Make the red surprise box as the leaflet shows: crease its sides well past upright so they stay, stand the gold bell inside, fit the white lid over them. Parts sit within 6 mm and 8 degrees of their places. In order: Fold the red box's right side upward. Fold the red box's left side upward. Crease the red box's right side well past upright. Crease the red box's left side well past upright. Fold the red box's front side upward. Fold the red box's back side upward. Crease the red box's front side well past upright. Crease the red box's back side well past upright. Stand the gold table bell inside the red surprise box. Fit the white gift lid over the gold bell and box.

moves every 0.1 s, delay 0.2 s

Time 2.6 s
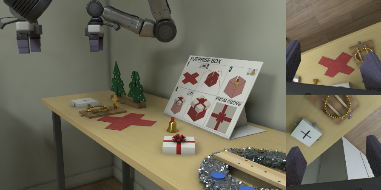C511 R452516598500600500493500400094e530493601 L395514544500600500507500600094e424473468

hold
hold
hold
R508513493500493500496 L514509498500509500496
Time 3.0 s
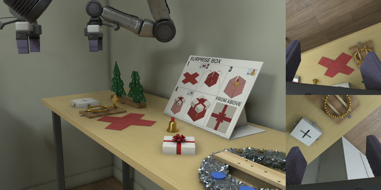C511 R452516598500600500493500400094e530493601 L395514544500600500507500600094e424473468

R517527485500484500500 L529520496500518500500
R528541479500477500500 L544530493500526500500
R530546476500474500500 L548534492500530500500
R530550474500472500500 L551536492500533500500
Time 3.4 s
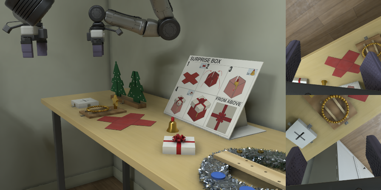C511 R458526593500600500512500401090e538489603 L406521542500600500529500596091e428476464

R530551475499471500500 L551537492500533499500
R530552476499471500500 L551537492500533500500e511508490
R529553476500471500500 L551538492500533500500
R527553476500472500500 L550539492500533500500
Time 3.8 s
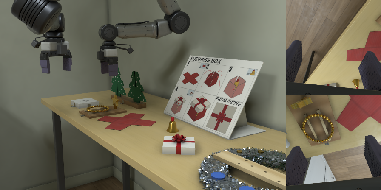C511 R470547583500600500551500414090e546483608 L427536539500600500570500572090e434481458

R525553479500472500500 L549540493500533499500
R522552483500473500500 L549540493500533499500
R518548486499476500500 L548540493500533500500
R511539490499481500500 L547542493500533500500e511508510
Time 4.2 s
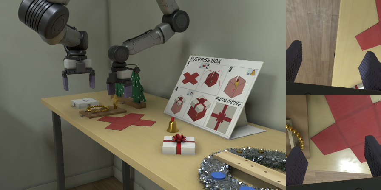C511 R481570573500600501581500442090e543484609 L448553535500600500595500531090e439485457

R506528495500487500500 L544543494500533500500
R501515499500493500500 L538542494500531500500
L533540495500527499500
L522535496500522500500
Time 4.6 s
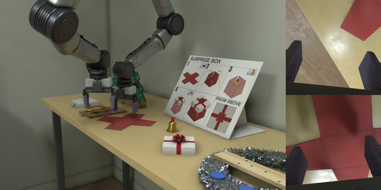C511 R484583570500600500592500460090e537487609 L466571532500600500599500484090e445489462

L512527499500516500500
L504515499500508500500
R500500500
L500500500500500500500
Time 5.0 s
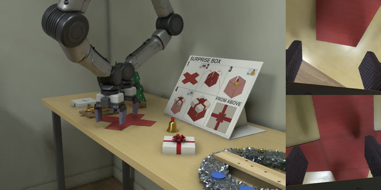C511 R484583571500600500592500460090e537487609 L472583531500600500592500461090e449491467

hold
L500501500
L501508499
L503516499
L503517501
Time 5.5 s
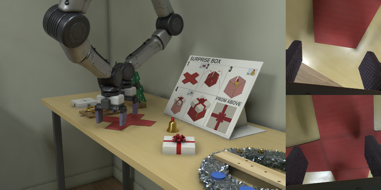C511 R484583571500600500592500460090e537487609 L473584531500600500592500461090e450492468

L502512502
L500507500
L499504500
hold
